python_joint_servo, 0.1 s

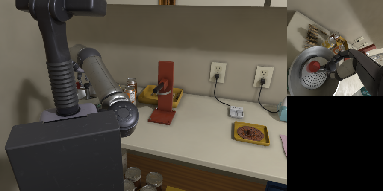R joints 127 -13 18 51 -44 -83 106, 610 -73 183, 0 0 -100, 24 -97 0, 31, tips 12 16 104, 21 59 106, 6 61 105, -9 36 47. Torso joints 745. Base. Camera -572 -48 671, 86 -25 -44, -28 -96 -2
arm.servo_j([2.211, -0.222, 0.307, 0.891, -0.769, -1.447, 1.844])
arm.gripper.move(0.031)
arm.move_thumb(0.012, 0.016, 0.104)
arm.move_index(0.021, 0.059, 0.106)
arm.move_middle(0.006, 0.061, 0.105)
arm.move_ring(-0.009, 0.036, 0.047)
torso.move(0.745)
base.move(0.000, 0.000, 0.000)

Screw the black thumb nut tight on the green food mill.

arm.servo_j([2.401, -0.079, 0.387, 1.285, -0.940, -1.019, 1.551])
arm.gripper.move(0.037)
arm.move_thumb(0.012, 0.013, 0.105)
arm.move_index(0.021, 0.064, 0.106)
arm.move_middle(0.006, 0.063, 0.105)
arm.move_ring(-0.009, 0.035, 0.052)
